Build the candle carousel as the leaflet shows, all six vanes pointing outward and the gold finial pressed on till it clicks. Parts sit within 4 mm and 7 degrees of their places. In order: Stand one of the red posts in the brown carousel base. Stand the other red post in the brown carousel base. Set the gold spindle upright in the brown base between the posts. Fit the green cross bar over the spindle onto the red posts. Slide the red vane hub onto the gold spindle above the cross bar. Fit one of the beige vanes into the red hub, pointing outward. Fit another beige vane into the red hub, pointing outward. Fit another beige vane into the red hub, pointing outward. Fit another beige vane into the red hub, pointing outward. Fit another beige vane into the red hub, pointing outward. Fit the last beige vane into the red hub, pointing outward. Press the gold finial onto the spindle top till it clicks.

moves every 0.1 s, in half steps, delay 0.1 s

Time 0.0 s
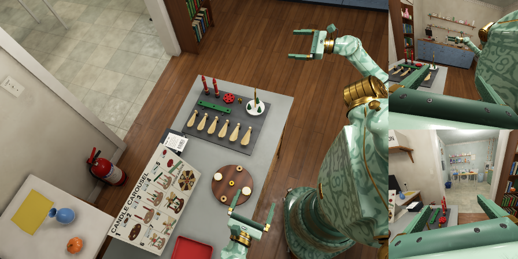C560 R557728463406507532531486594110e649753392 L503735303542507590591502458110e537745212

hold
L499500496500496500500
L498500487500490500500
L495498476500482500500
R502498499 L490498467500474500500
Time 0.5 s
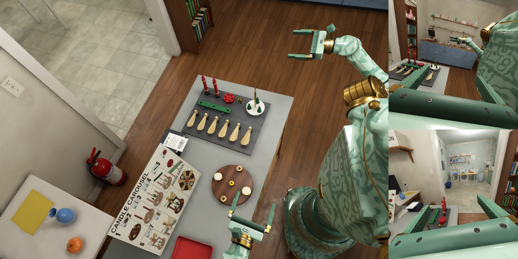C560 R557728464406507532531486594110e648753392 L503735301537507593593502463110e539745210

L488500461500468500500
L488500457500464500500
L489500456502464499500
L488500454502464499500
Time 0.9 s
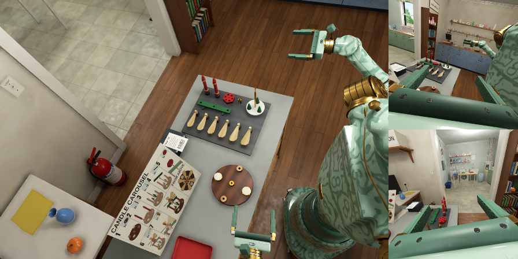C560 R557728463406507532531486594110e649753392 L500735293513507599599502487110e550746200

L486500455500464500500
L486500455500464500500
L488500454500464500500
L488500451500464500500
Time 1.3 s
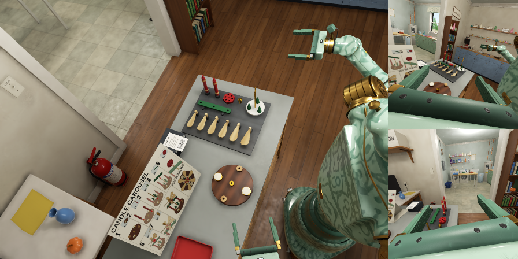C560 R557728463406507532531486594110e649753392 L497735283485507599599502515110e564744191

L488500451500464500500
L488500451500464500500
L487500450500464500500
L487500450500464500500
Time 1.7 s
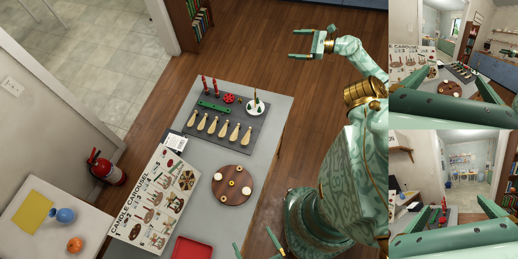C560 R557728463406507532531486594110e649753392 L495735272459508591591502541110e577739185

L487500450500464500500
L489500448500464500500
L489500448500462500500
L490500447500462500500
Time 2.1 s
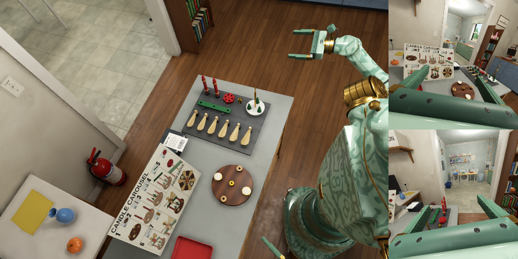C560 R557728463406507532531486594110e649753392 L492735260435508576576502565110e588733180

L491500452501468502500
L492500459501472502500
L493500468500478500500
L496502478500484500500
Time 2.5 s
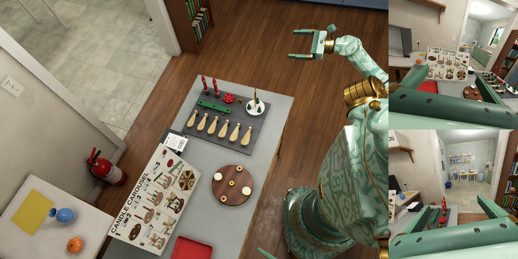C560 R557728463406507532531486594110e649753392 L490734251420507559559502580110e591718175

L496500485500490500500
hold
hold
hold
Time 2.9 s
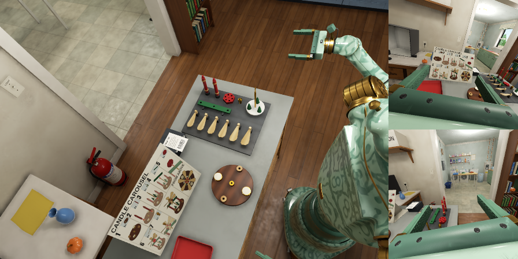C560 R557728463406507532531486594110e649753392 L490735248416507554555502584110e591714174

B499499500
B495495501
L503500500 B490491503
B486487504
B482482505
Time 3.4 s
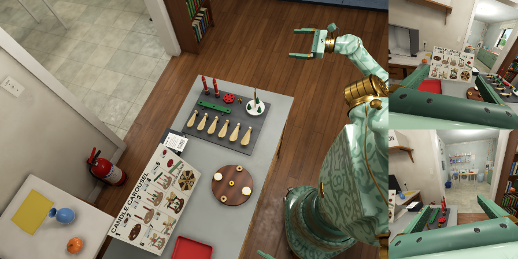C560 R559728465406507532531486594110e651753394 L492735249416507554554502584110e594714176

B479478506
B476475506
B473473507
B470471508
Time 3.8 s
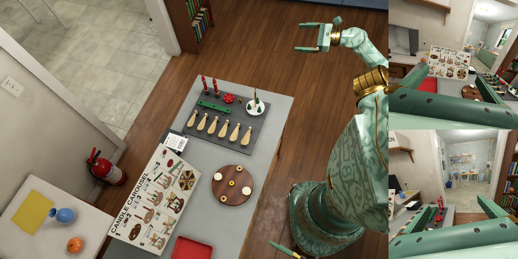C560 R566728473405507530529486595110e659753403 L503735256415507553553502585110e606714185

B469470508
B469470508
B470470508
B471471508
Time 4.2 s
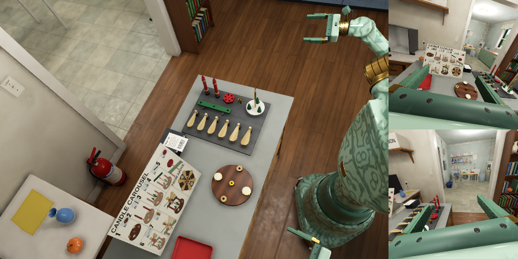C560 R577728484404507528527486595110e671753417 L519735266414507550551502586110e624714197

B473472507
B475475506
B478479506
B482482505
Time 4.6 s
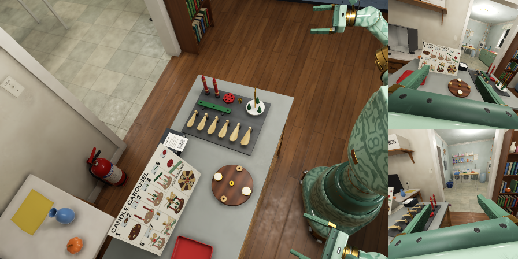C560 R586728495404507526525486596110e682753430 L533735276413507549549502587110e639714209

B486486504
B490491502
B495495501
hold
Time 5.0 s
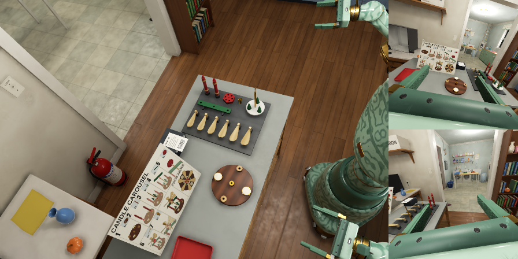C560 R591728501403507525524486596110e687753436 L541735281412507547548502588110e647714215

hold
hold
hold
hold
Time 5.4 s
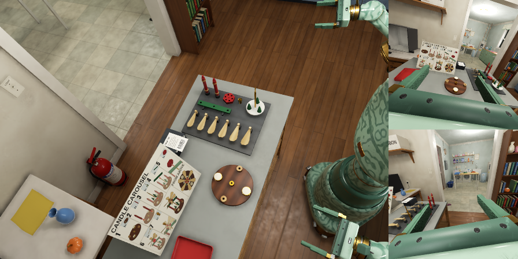C560 R590728501403507525524486596110e687753437 L541735281412507547548502588110e648714215

hold
R496496505501500502500
R490492514502500503500
R482488523503502505500e489500524
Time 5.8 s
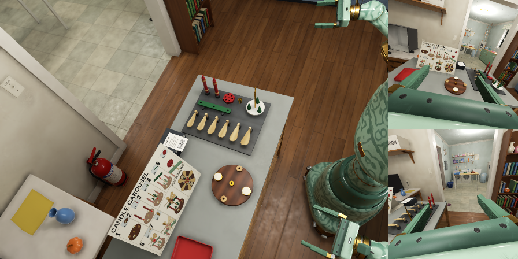C560 R590728501403506525524486596110e687753437 L541735281412507547548502588110e647714215

R475482532505504508500e484498531
R468476539505504511500e475500539
R459474543506502513500e468500546
R446472546505502516500e458500553
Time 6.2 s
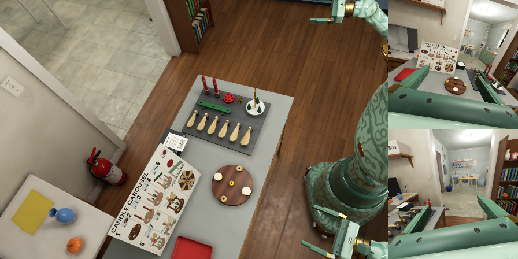C560 R585724508404500527526484595110e683753444 L541735281412507547548502588110e648714215

R428472543502500518500e442500558
R404476532495494518500
R383490506485486517500
R374504473478478514500
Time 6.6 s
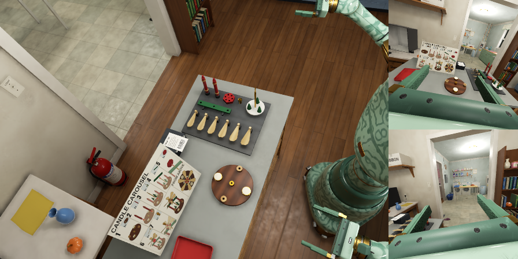C560 R569718517404488525526487596110e670753457 L541735281412507547548502588110e647714215

R371508442473470510500e410514526
R368508415471462507500e406514519
R369502394472458504500e404508513
R374494379474454500500e403500512
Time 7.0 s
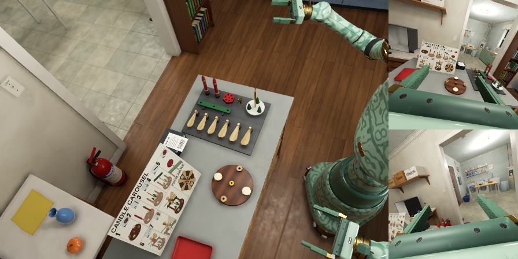C560 R540719506402483506505507600110e650756464 L541735281412507547548502588110e647714215

R380484367477452498500e400492511
R390474359481450496500e399482512
R401466355486450492500e400472511
R415460355492452491500
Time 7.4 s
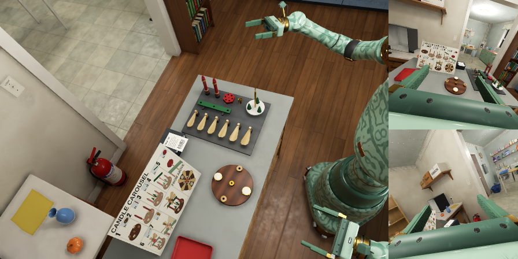C560 R513716477405482474470524592110e627755466 L541735281412507547548502588110e647714215

R430458360495454489500
R444458370499458484500
R456460381505462482500e425436512
R467466395507466481500e434430511
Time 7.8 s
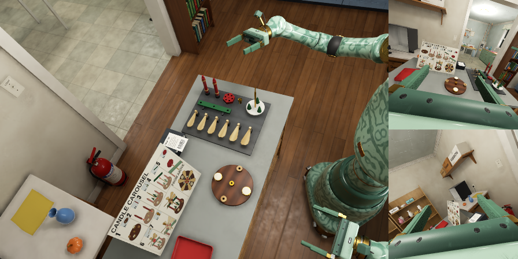C560 R497707447418488444444532576110e607745468 L541735281412507547548502588110e647714215

R476470413510472479500e444426512
R482474431512476478500e451424512
R488478448514482477500e460424511
R490480466517488478500e469424510
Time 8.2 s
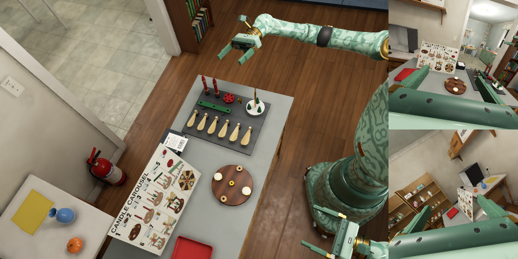C560 R490701428431504428434536565110e594729470 L541735281412507547548502588110e647714215

R494482483517492478500e478424509
R497484499515498479500e485430510
R499484513513502480500e493430511
R501484523513504480500e496434509
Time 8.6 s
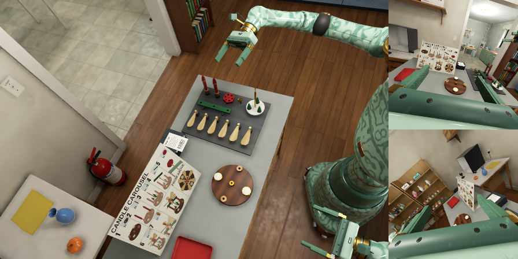C560 R489698424438524426436540566110e589713473 L541735281412507547548502588110e647714215

R501484532512508481500e503446508
R504486536508510483500e505452508
R504486540506510484500e510456508
R505484542506510487500e510456508
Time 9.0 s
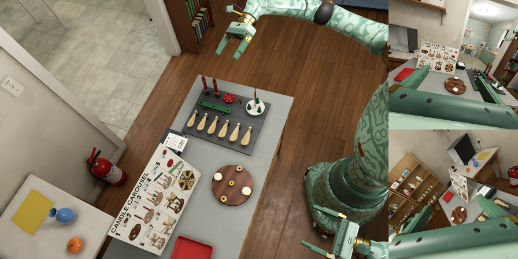C560 R489695431438538431446543573110e589701475 L541735281412507547548502588110e647714215

R506486539506510487500e510462505
R507488538505510490500e510472505
R509488532503510493500e510478508
R507492526501508494500e511480502
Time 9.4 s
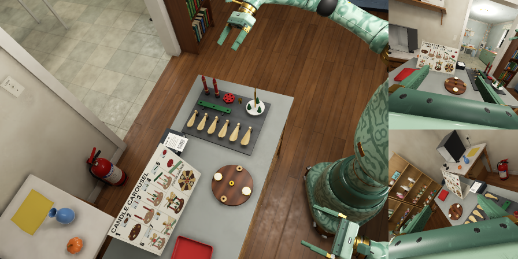C560 R490692440437547438456545578110e591693476 L541735281412507547548502588110e647714215

R504494521501506494500
R502494515
R502496506501502497500
hold
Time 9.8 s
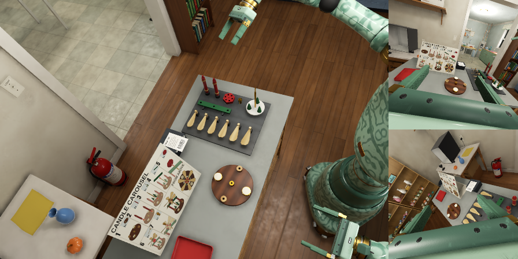C560 R491690445436550441462546580110e593690477 L541735281412507547548502588110e647714215

R502500499
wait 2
L500500500
R500506500e500508500 L500506500e503512501
R500514500e498520501 L500514500e504524502
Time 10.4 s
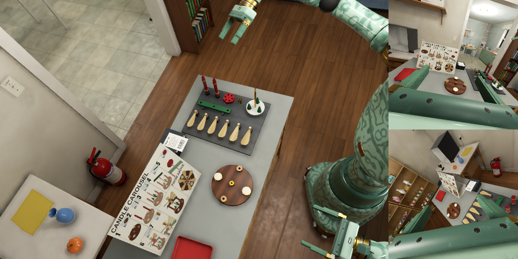C560 R491690445436550442462546580110e593690477 L541735281412507547548502588110e647714215

R500524500e497530502 L500522500e505534504
R500532500e497538502 L500530500e505540504
R500540500e498544504 L500540500e505548504
R500546500e498548504 L500548500e506554506
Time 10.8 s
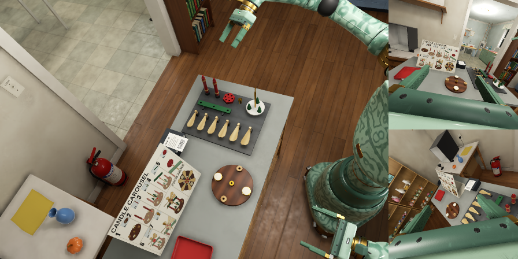C560 R491696445436550442462546581110e592696477 L540740281412507547548502588110e648721216

R500544500e498546504 L500544500e506552506
R500538500e498542504 L501538502e504544502
R500538500e495546503 L500538500e502544503
R500538500e495544503 L500538500e502542503
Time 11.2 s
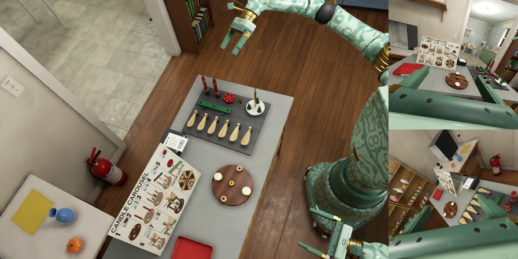C560 R491705445436550442462546580110e592706478 L540750281412507547548502588110e649732217

R500538500e498542504 L500538500e502540503
R500534500e498538504 L502534499e502536503
R500532500e495538503 L502532499e504536502
R501536502e496542505 L500538500e502542503
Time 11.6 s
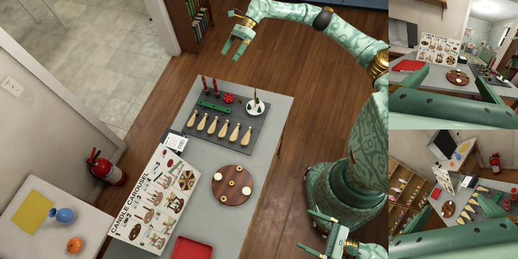C560 R490714445436550442462546580110e591716479 L540758281412507547548502588110e650741218

R501540502e496544505 L498538501e502544503
R500538500e496542505 L500536500e502540503
R500540500e495544503 L502540499501500497500e503542505
R500538500e495546503 L500540500e504544507
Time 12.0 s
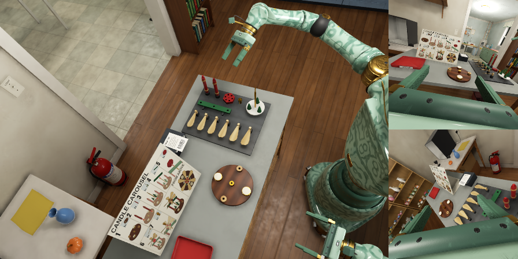C560 R490723445436550442462546580110e591725480 L540767281412507547548502588110e650750219

R502534499e496538505 L501532502500500500500e503538505
R502536499e496540505 L501536502e503540505
R500534500e495540503 L500536500e503540505
R500534500e495538503 L499532498e503538505
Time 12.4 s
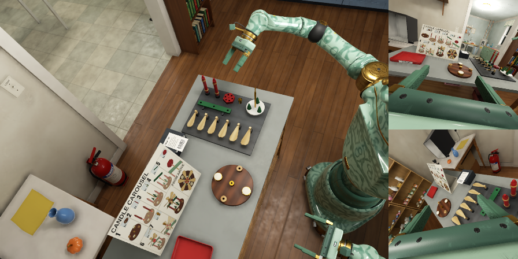C560 R490731445436550442462546580110e590735481 L540775281412508547547501588110e651759220

R502534499e496540505 L500534500e503536505
R503534501e496538505 L498540501e498536504
R501532502e496536505 L496542500501500497500e494534502
R500534500e493540504 L494548499500500496500e491534501
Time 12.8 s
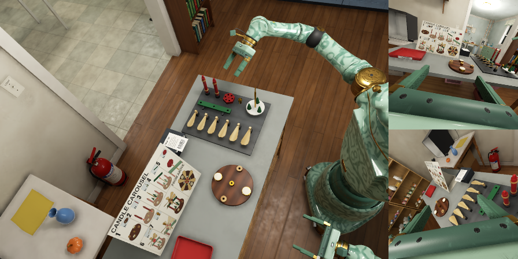C560 R490739445436550442462546581110e590743482 L540784281412508547548501588110e651767221

R500538500e496544505 L493554500500500496500e488536500
R502538499e496544505 L493552500500500496500e487534499
R502538499e496546505 L493552500500500496500e487534499
R503536501e494546506 L493554500501500494500e487536499
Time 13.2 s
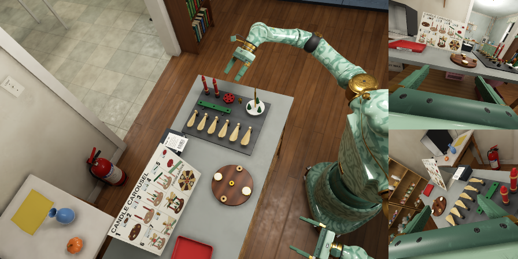C560 R490747445436550442463546580110e589753484 L538795281413511547547500588110e649775221

R503538501e494546506 L491556501501500494500e486536500
R503534501e493544504 L493552500500500496500e487532499
R502526499e492540503 L494544499500500496500e489526498
R503518501e492534503 L497532499500500496500e492520498
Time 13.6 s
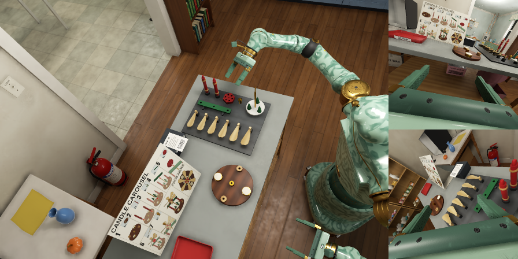C560 R490755445436550441462546580110e588763485 L536807281413514547547498588110e646783221

R504508500e497522502 L498518501e494510499
Re500508500
hold
hold
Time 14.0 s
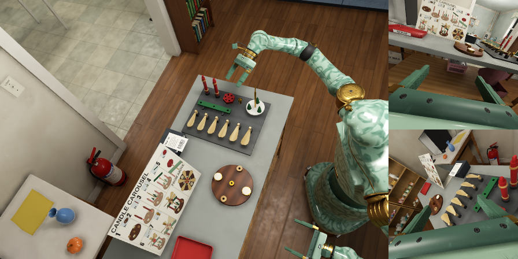C560 R491757445436550441462546580110e587768485 L536812281413516547547497588110e645785220

hold
hold
E502496
E514477
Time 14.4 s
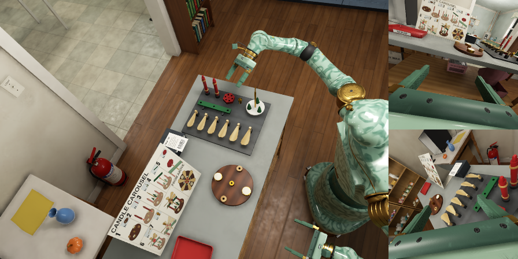C560 R491758445436550441462546580110e587768485 L536812281413516547547497588110e645785220

E533445
E553413
E566391
E569386
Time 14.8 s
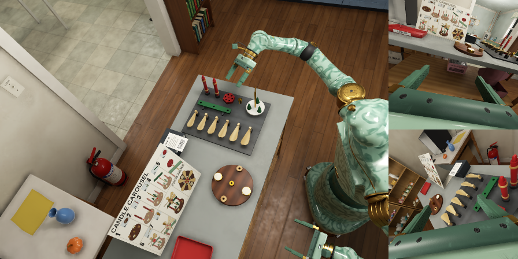C560 R491758445436550441462546580110e587768485 L536812281413516547547497588110e645785220

E561399
E543430
hold
hold
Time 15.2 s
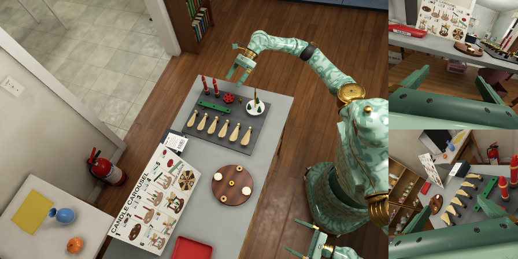C560 R491758445436550441462546580110e587768485 L536812281413516547547497588110e645785220

hold
hold
hold
hold
R500500502502500502495
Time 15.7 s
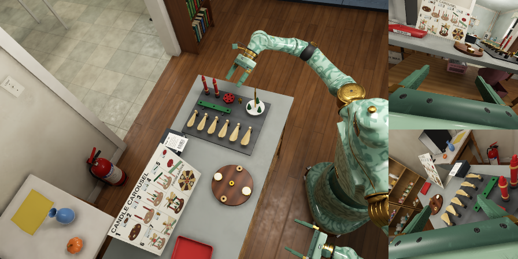C560 R491758445436550441462546580110e587768485 L536812281413516547547497588110e645785220

R500512512504502501500
R498526525508504503486
R492544540517506506500
R487560552523508507484
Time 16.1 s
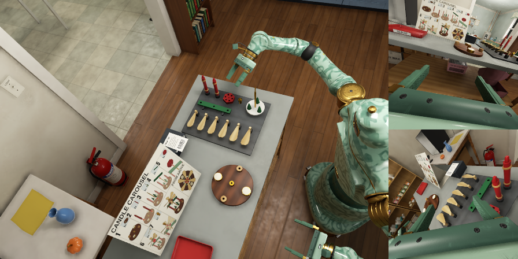C560 R490762449434552445463541583091e589768486 L536812281413516547547497588110e645785220

R487572561527510506500
R485578563529512506484
R480578557529512506500
R475576550529510506490
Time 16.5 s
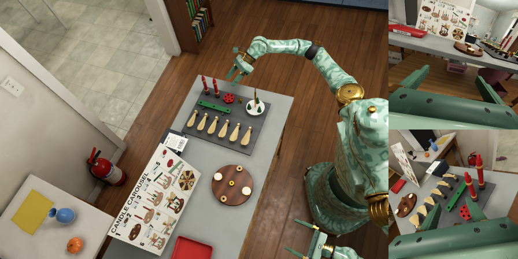C560 R487778462428558462468521593059e594770487 L536812281413516547547497588110e645785220

R469566537527510504500
R465550523521508503495
R469532511514506502500
R478518503510504503500
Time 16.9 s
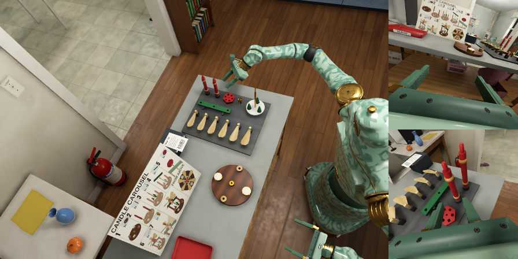C560 R480792470425562477473503596044e592773487 L536812281413516547547497588110e645785220

R488508500
R496502501502502500500
R500500500
R500498500
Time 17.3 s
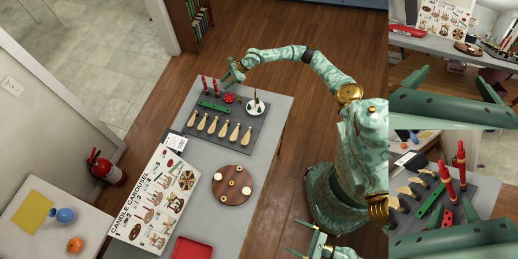C560 R477793470424562481475499597044e590774486 L536812281413516547547497588110e645785220

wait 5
R502498500
hold
hold
hold
R485508496
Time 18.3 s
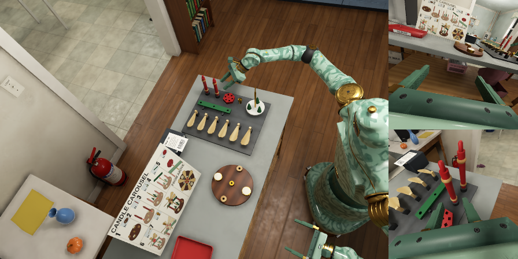C560 R477793470424562481475499597044e590774486 L536812281413516547547497588110e645785220

R468516490
R458520486
R456520486498500498500
R464518489
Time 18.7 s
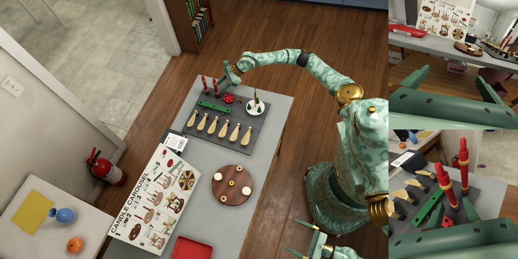C560 R470797468424562480475500597044e584776483 L536812281413516547547497588110e645785220

R475512492
R487504496
hold
hold
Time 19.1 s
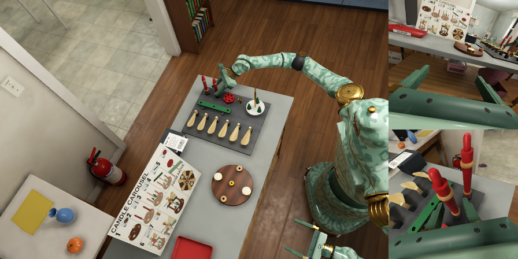C560 R465799466425563480475500597044e578778480 L536812281413516547547497588110e645785220

R502500500502500500460
R500500500500500500460
R500498500500500502467
hold
R502498500500500500500
